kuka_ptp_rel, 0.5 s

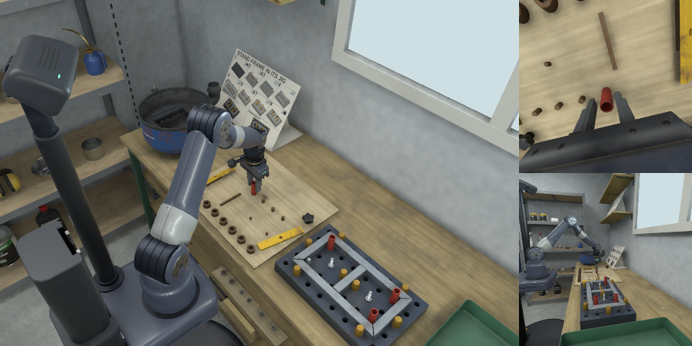R joints -24 52 75 0 54 24, 536 213 60, 0 0 -100, 0 100 0, 35. Torso joints 463. Base. Camera -157 -660 1169, 46 56 -68, 78 -63 1

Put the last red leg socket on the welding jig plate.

PTP_REL {A1 -0.01, A2 0.04, A3 -0.06, A4 -0.01, A5 0.05, A6 0.01}
GRIP(0.3)
